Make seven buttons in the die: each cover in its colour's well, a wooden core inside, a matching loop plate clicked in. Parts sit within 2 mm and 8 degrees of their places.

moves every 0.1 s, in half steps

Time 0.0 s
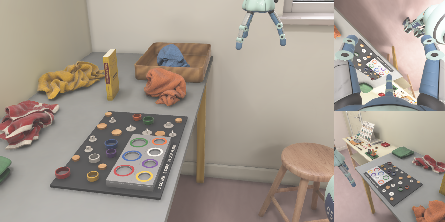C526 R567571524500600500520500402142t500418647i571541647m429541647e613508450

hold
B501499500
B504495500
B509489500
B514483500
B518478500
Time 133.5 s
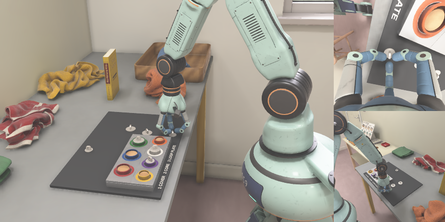C526 R499652524500600499406500533015t500484633i513508632m487508632e539517496

R500510500
hold
hold
hold
Rt500505500i496498500m504498500
hold
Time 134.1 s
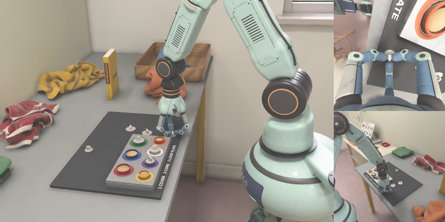C526 R499654524500600500406500533011t500487633i512507632m488507633e538518497

Rt500505500i496498500m504498500
Rt500505500i496498500m504498500
Rt500505500i496497500m504498500
Rt500499500i500499500m504498500
Ri501499499m504497500
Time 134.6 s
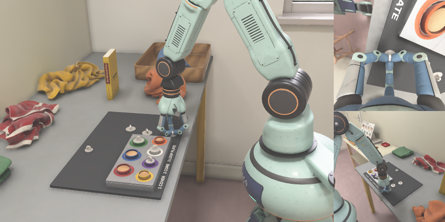C526 R499653524500600500406500533003t500490633i509506634m493504633e538517496

Rt500505496i494495495m504497496
Rt500510494i489494492m507496493
hold
R500496500i489493492
R500488500i489492492
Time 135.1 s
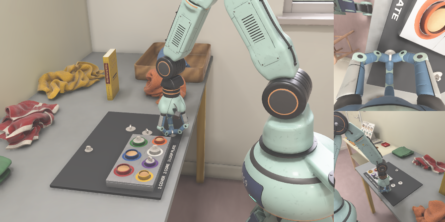C526 R499653524500600500406500533001t500491633i509507633m495503632e538517496

R497476497500496500500
R494462489500488500500
R484458473500484500500
R471466449500484500500
R462480435499482499500
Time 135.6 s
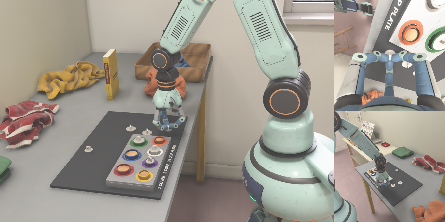C526 R494644516500600500402500521001t500491633i509507633m495503632e544514491

R462492435499482499500i489491491m507496494
R468500447499484501500i490491491m506496495
R478506459499484501500
R487506476499486501500
R493504490
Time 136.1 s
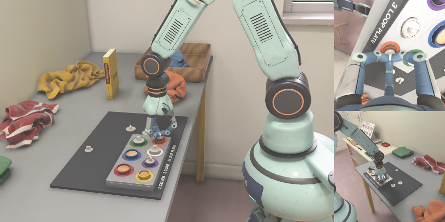C526 R488644504500600500400500507001t500491633i509507633m495503632e541514487

Ri490490491m506497495
hold
hold
R501504501t500509493i489489489m507496494
R501508501i488489489
R500510500t500510493
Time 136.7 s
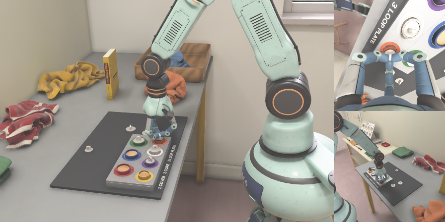C526 R488645504500600500400500507001t500491633i509507633m495503632e540515487

R500512500
R500514500
R500520500t501511493i487488488m509495493
R500524500t501512492i486487487m510494491
R500528500t500513492i483488487m513492488
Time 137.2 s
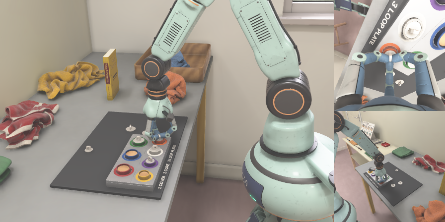C526 R488646504499600499400499507002t500492632i509508632m495504631e539515487

hold
R500524500
R500510500
R499498499
R499496499
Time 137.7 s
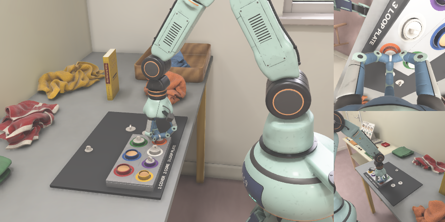C526 R488646504500600499400500507001t500492632i509508633m495504631e540515487

Rt500512491i483488486
Rt500511492i486489488m511493490
hold
hold
R500502500
R500506500
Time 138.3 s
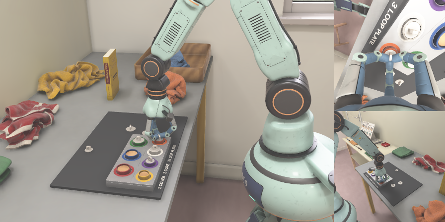C526 R488646504500600500400500507001t500492633i508508633m495503632e540515487

Rt500509493i489489489m509494492
Rt500510492i487489488m510494491
Rt500511491i486488487m511493490
Rt500513490i485487485m513492488
Rt500510493i488490490m510494492
Rt500503498i496496497m504498497
Rt500499500i501500500m499500500
Rt500496500i503502500m497502500
Rt500494500i505503500m495503500
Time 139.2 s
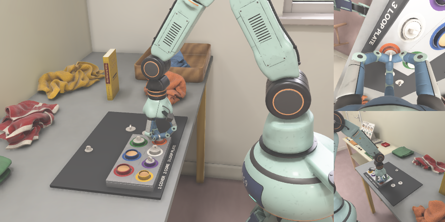C526 R488646504500600500400500507003t500491632i509508632m494504632e539515487

Rt500492500i507502500m492504500
Rt500493501i507501501m494503501
Rt500494501i506501501
R500500500i505500502
R500494503t500498501i503500501
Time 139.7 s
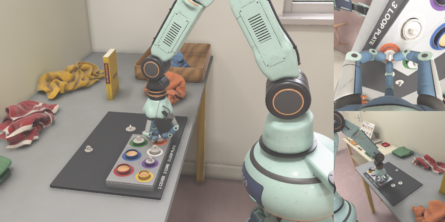C526 R488646504500600500400500507018t500482632i516509632m487508632e539515487

R497490509t500503500i498498499m503498499
R488490524t500507497i492496496m506497496
R476494541500502500500t500509496i489494494m509495494
R468498558t500500501i500500501m499500501
R465500567501502499500t500496503i503502503m495503504
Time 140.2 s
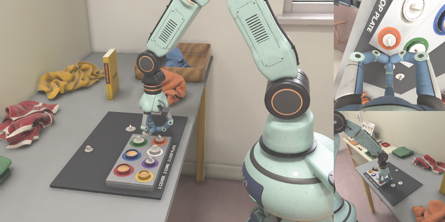C526 R484644513500600499400500508004t500489630i509505629m493504628e537517490

R465504570501502499500
R468508564500502500500
R477516547
R485522530501502501500
R492514514
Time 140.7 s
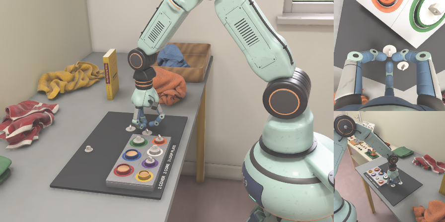C526 R477647527500600499400501510014t500484633i513507632m487508633e530523498

hold
R500500500
hold
R500502500
R500514500
R501526499
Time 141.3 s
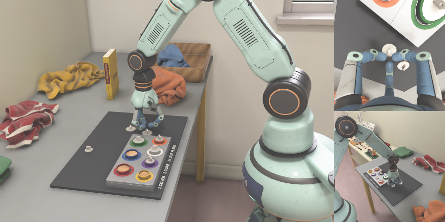C526 R476649528500600500401500510014t500484633i513507632m487508633e529524499

R500526500
R500518500
R500510500
hold
hold
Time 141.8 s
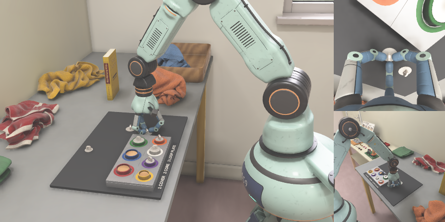C526 R476654528500600500401500510014t500484633i513507632m487508633e526526500

hold
Rt500505500i496498501m504497500
hold
Rt500505500i496498500m505497500
Rt500505500i495497500m505498500
Rt500502500i495497500m505498500
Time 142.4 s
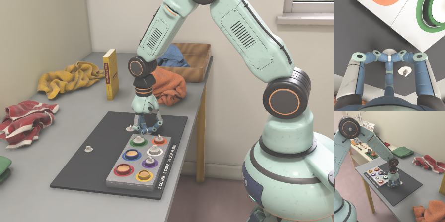C526 R476653528500600500401500510004t500490634i509506634m492505633e526525500

Rt500501498i498498498m502499498
Rt500505495i493495493m507496493
Rt500510492i488493489m511494489
R500494500t500511492i487492488m512493489
R500486500m511493491
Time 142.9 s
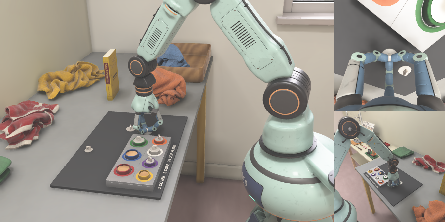C526 R476653528500600500401500510003t500490633i509506633m493504632e527525500

R499470496t500507495i490493492m507495494
R497454489
R493446468
R488448438m507496495
R483460417
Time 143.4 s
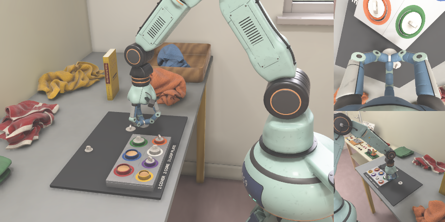C526 R474640518500600500401500510003t500490633i509506633m493504632e533520494

R482480407
R480494403t500509494i489492490m508495493
R480500400
R482506404t500509493i488491489m510494492
R483512414t500510492i487490488m511493491
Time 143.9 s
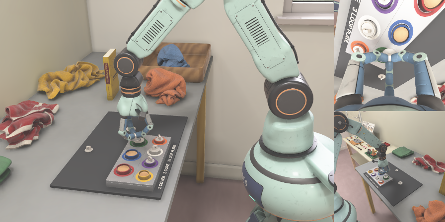C526 R469639492500600501401500510003t500490633i509506633m493504632e534518484

R486518431
R491526455t500509494i489491490m509495494
R495524479t500507495i491492491m507496495
R498512493
hold
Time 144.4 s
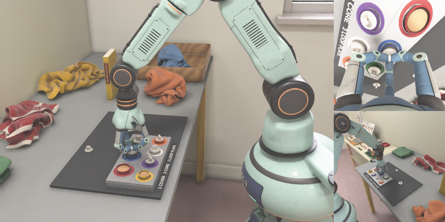C526 R467644483500600500401500510003t500490633i509506633m494504632e530521480

hold
hold
R500504500t500509494i489491490m508495494
R500510500
R499512499
R500510500
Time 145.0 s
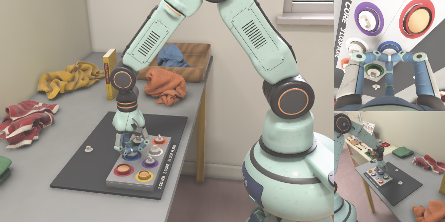C526 R467646483500600500401500510003t500490633i509506633m493504632e529522480

R500514500
R500520500t500510493i488489488m510494493
R500524500t500511492i486491488m513493488
R500528500t500512492i484490487m514492487
Rm514492488
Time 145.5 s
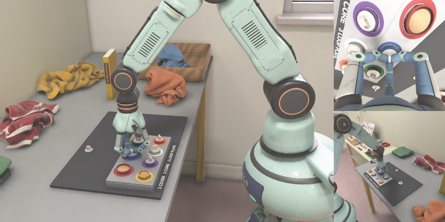C526 R467647483499600500401499510003t500490631i509506631m493504631e528522480

hold
R500510500500502497500
R500496500
R500494500
hold
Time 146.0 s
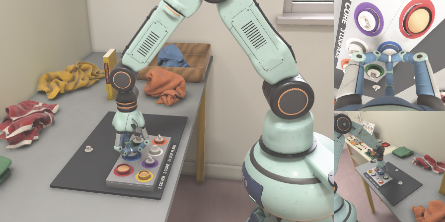C526 R467646483501600500401501511003t500490632i509506633m493504632e528522480

Rt500509494i488492490m510494491
Ri488492491
R499500499
R500502497
R501504499
hold
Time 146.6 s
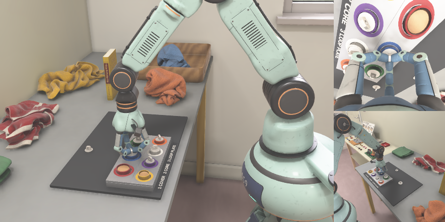C526 R467646483500600500401500511003t500490632i509506633m493504632e528522480

R500504500i488492490m511494491
Rt500510492i486491488m512493489
Rt500511491i485490486m514492488
Rt500509494i488492490m511494491
Rt500503498i495497497m504498497
Rt500499500i501500500m499500500
Rt500497500i503502500m497502500
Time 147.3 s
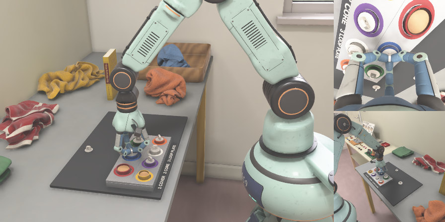C526 R467646483500600500401500511003t500490632i509506633m493504632e528522480

Rt500495500i505503500m496503500
hold
Rt500496501
Rt500497501i503502501m497501501
R500500500
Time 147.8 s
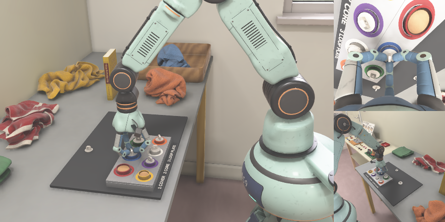C526 R467646483500600500401501511013t500485632i513509632m489506632e528522480

R500490503t500498501
R499478507t500498501
R496470527500506500500t500501500i499499500m498501500
R494470552500514500500m499501500
R491478578500516500500
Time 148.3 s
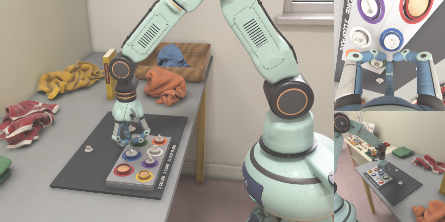C526 R466640491500600499402500517015t500484633i514509632m487507632e531520482

R490488596500516500500
R487496605500516500500i500499500
R489500606501516499500
R489502603503516500500
R489504603501516501500
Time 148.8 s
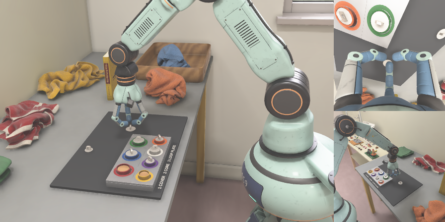C526 R463639520500600499405501532015t500485633i514508632m487508632e528523493

R488516595501516501500
R490528585503516500500
R494538558501516499500
R498540531500514500500
R499528513501510501500
